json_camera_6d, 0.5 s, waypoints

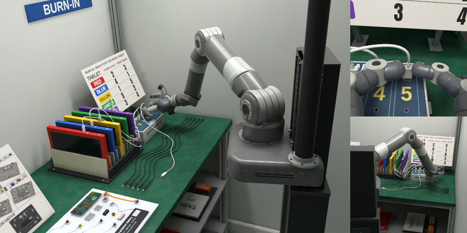R -152 -45 1928, -83 18 53, 43 -41 81, 8, tips 0 -17 159, 30 95 176, 0 14 161, -30 95 176. Base. Camera 854, -6 -91 -41
{"arm": {"position": [-0.152, -0.045, 1.928], "rotation": [-0.361, -0.894, -0.265, 0.427, -0.411, 0.805], "gripper": 0.008, "thumb": [0.000, -0.017, 0.159], "index": [0.030, 0.095, 0.176], "middle": [0.000, 0.014, 0.161], "ring": [-0.030, 0.095, 0.176]}, "base": [0.000, 0.000, 0.000]}

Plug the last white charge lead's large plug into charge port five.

{"arm": {"position": [-0.150, -0.035, 1.933], "rotation": [-0.364, -0.894, -0.263, 0.428, -0.411, 0.805], "gripper": 0.000, "thumb": [0.000, -0.002, 0.149], "index": [0.030, 0.095, 0.176], "middle": [0.000, -0.010, 0.145], "ring": [-0.030, 0.094, 0.176]}, "base": [0.000, 0.000, 0.000]}
